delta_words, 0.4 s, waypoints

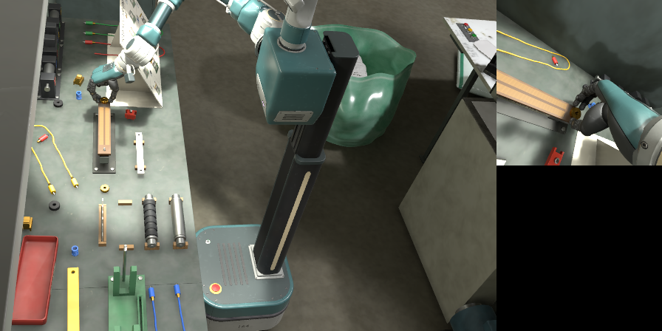R -238 1293 1459, 0 100 1, -100 0 -4, 23, tips 15 24 125, 24 63 125, 6 63 124, -10 43 56, -22 42 51. Base. Camera 1389, 13 72 69, 98 -18 0

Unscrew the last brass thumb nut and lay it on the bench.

R left 1 up 1 cw 38 open 10t500498500i500507500m500507500r500499506l501498504 B500500500
